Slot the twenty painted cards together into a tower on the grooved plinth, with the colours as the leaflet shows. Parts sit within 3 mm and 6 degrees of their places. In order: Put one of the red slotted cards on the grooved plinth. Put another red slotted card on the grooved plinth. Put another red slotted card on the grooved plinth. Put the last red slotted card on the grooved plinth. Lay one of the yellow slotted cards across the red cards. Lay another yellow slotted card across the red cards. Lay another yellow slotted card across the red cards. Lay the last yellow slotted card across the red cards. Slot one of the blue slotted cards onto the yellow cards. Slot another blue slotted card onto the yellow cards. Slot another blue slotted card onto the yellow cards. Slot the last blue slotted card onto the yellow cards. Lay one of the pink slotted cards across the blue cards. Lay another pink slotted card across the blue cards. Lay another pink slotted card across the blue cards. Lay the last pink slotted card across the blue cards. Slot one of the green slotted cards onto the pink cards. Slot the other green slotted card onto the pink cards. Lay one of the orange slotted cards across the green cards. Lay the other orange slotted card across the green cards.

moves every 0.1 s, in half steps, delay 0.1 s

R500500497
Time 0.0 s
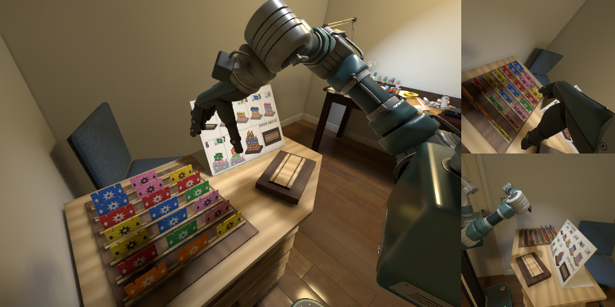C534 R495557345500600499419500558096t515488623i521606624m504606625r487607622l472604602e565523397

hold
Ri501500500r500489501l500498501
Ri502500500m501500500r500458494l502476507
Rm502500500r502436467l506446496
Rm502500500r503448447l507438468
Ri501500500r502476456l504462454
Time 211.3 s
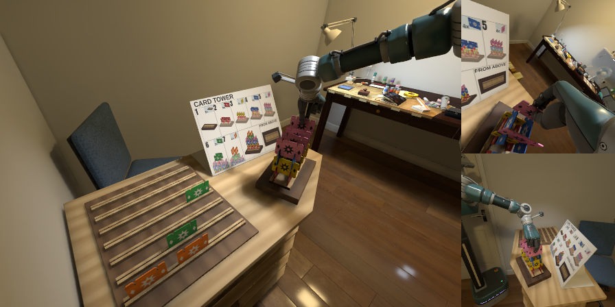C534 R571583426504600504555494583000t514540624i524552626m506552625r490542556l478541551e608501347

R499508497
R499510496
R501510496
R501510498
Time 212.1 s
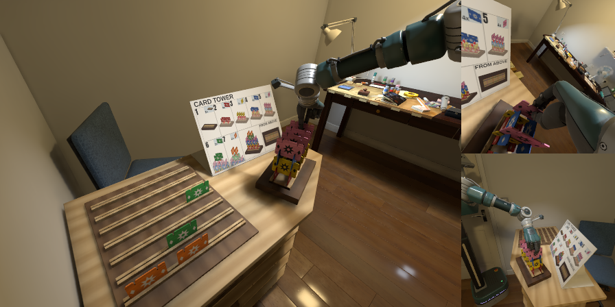C534 R571588426504600504555494583000t514540624i524552626m506552625r490542556l478541551e607503348

R501502498
hold
hold
hold
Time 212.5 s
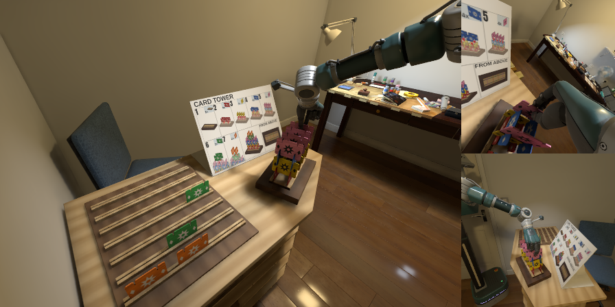C534 R571589426504600504555494583000t514540624i524552626m506552625r490542556l478541551e607503349

Rt501506498i499497499m500496498
Rt500501500i500499500m500499500
R501496498t500499500i500501500m500501500
R499494497t500498500i500502500m500502500
R499494497t500498500i500503500m500503500
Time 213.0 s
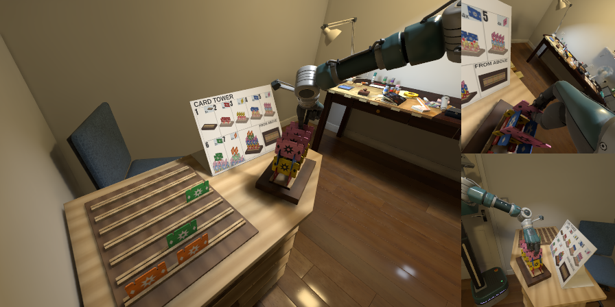C534 R571589426504600504555494583000t514538624i524552626m506553625r490542556l478541551e607503348

R499494496t500498500i500503500m500503500
R501488496t500493500i500509500m500508500r500500503l500500502
R501476498t501495500r500499504l500499503
R499464497r500498507l501498506
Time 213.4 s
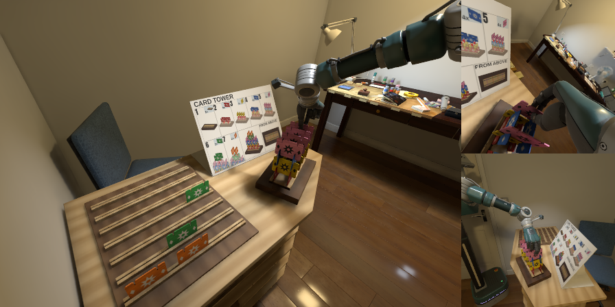C534 R571587426504600504555494583007t514535624i524557626m506557625r490542556l478541551e607502348

R496454494500498500500
R487456489500494500500r500500504l500500503
R474466483500490500500t500499500r500500502l500500502
R458478475500484500500r500500502l500500502
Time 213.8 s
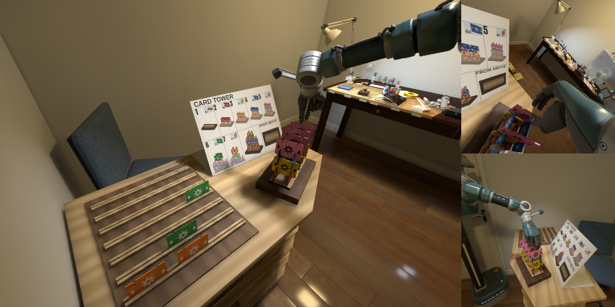C534 R570579426504600505553494584016t515532624i524563626m506562625r490541563l479539557e609499346

R440490465498476499500r500500502
R425500458498472499500r500500502
R417510451497468501500l501500501
R411514450497466501500
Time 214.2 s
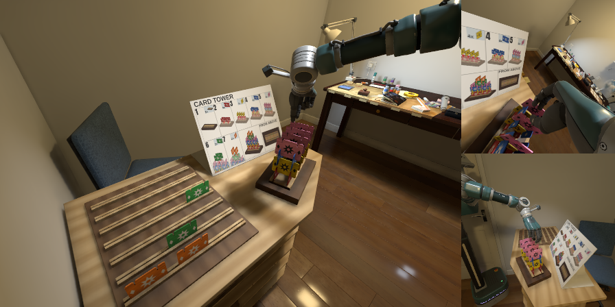C534 R555576418503600505536495593017t515531624i524563626m506562625r490541566l478539559e608500346

R410516447497466501500
R411518450497466501500
R411518450498464499500
R412516448497466501500
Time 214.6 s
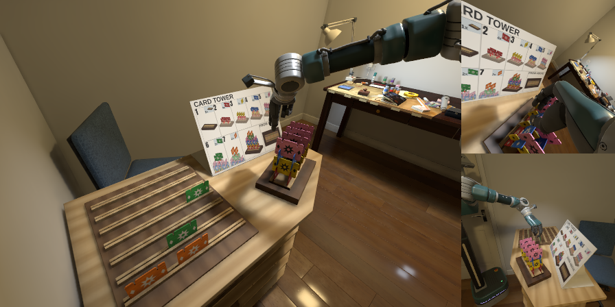C534 R538580408502600504514496599017t515531624i524563626m506562625r490541566l479539560e605503349

R412518448497466501500
R411518450499464502500
R411518450497466501500
R412516448497466501500
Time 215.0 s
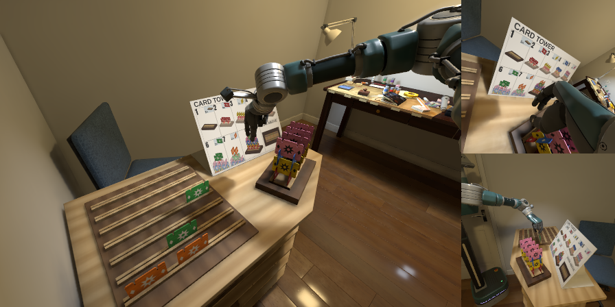C534 R518584398501600503487497599017t515531624i524563626m506562625r490541566l479539560e599512354

R412516448499466502500
R412518448499466502500
R413520450497466501500
R419526452497468501500
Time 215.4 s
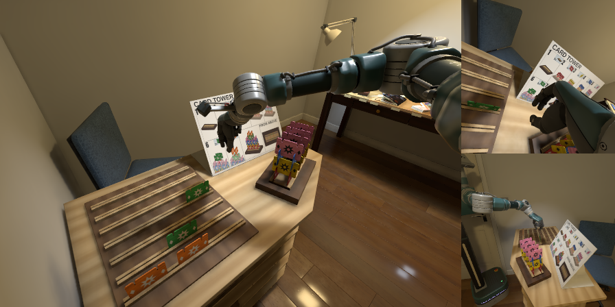C534 R498588387501600502463499593017t515531624i524563626m506562625r490541566l479539560e590524358

R426534457499470502500
R439544463499474502500
R455552470500482500500
R471560480500488500500
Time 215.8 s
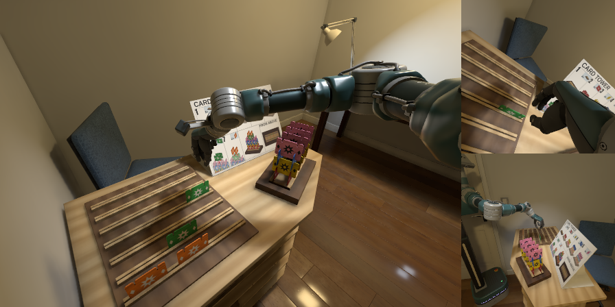C534 R482596378500600500443500582017t515531624i524563626m506562625r490541566l479539560e579535360

R485566489
R496560492499498502500
R500548494
R501530496
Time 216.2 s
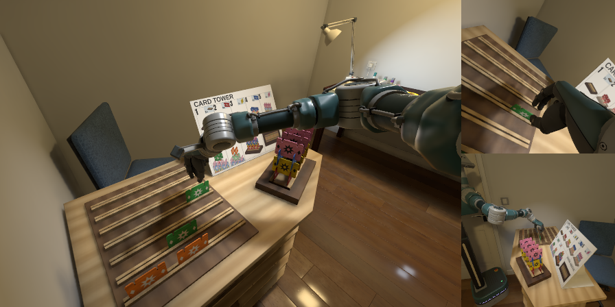C534 R477609376500600500438500579017t515531624i524563626m506562625r490541566l479539560e575543359

R501512498
R501504498
hold
hold
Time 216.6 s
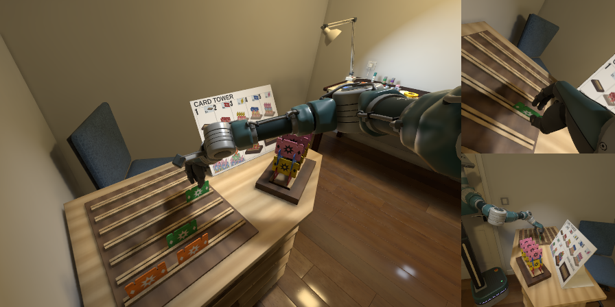C534 R477614376500600500438500579017t515531624i524563626m506562625r490541566l479539560e574545359

hold
R501502503500498500500
R499508508
R499520510t500505500i500493499m500495500
R499532504
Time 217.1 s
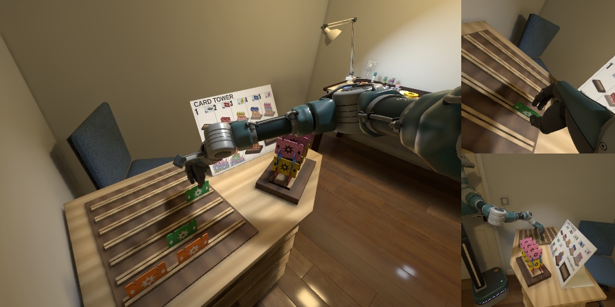C534 R477615377500600500438500578017t515531624i524563626m506562625r490541566l479539560e574545359

R501532498i500494500m500495500
R501522496502500501500t500504500i500495500m500495500
R503512497t500504500i500495500m500495500
R503506499t500504500i500495500m500495500
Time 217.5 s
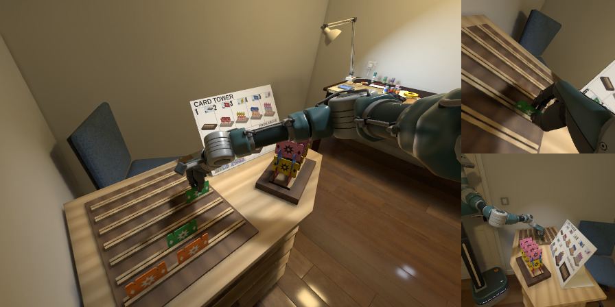C534 R477622377500600500437500578004t515537624i524555626m506556625r490541566l479539560e573548358

R501502498t500504500m500496500
Rt500503499i499498499m500499499
Rt501508497i498497498m500497498r500500498l500500498
Rt501512495i498495497m499495497r500500497
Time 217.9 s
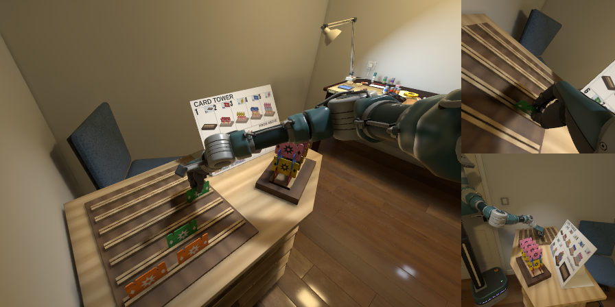C534 R477622378500600500437500578000t515538625i524552626m506552626r490541566l479539560e573548358

Rt501512495i498494497l501500497
Rt501512496i499493498m499494497r500500497
Rr500500497l501501498
R501492498l500500498
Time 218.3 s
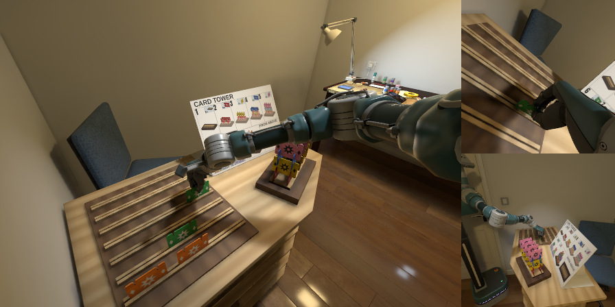C534 R477622378500600500437500578000t515540624i523552625m506552625r490541563l479539557e573549358

R501478498r500500497l500500498
R501458498
R501442496r500501497l500501498
R503428497
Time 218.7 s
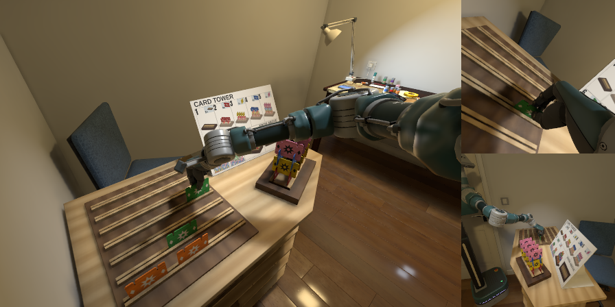C534 R477618378500600500437500578000t515539624i524552626m506552625r490540560l479540554e573547358

R506416500500498500500
R516414503r500501498l500501498
R527418507500498500500
R543428510500496500500
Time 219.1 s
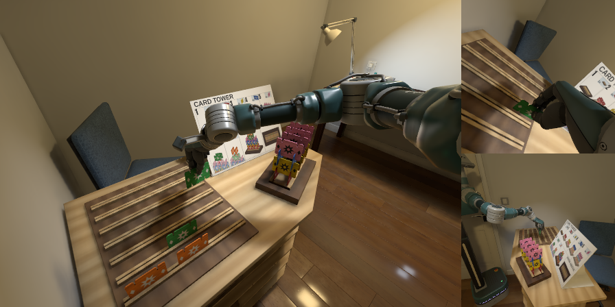C534 R479601378500600500437500577000t515539624i524552626m506552625r490541558l478541552e577539360

R558436515500494500500r500501499
R573444522500492500500
R582452525500490500500
R590460526500490500500
